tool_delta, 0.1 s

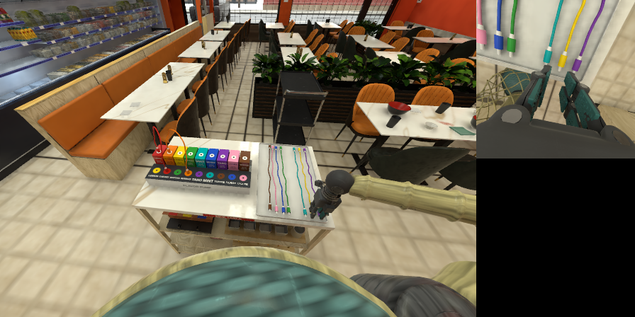R 354 706 347, 0 100 0, 99 0 -12, 27. Base. Head -11 46. Camera 1689, 0 72 70, 100 0 0

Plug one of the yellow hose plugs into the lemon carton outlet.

R510503506500500500494 B500500500
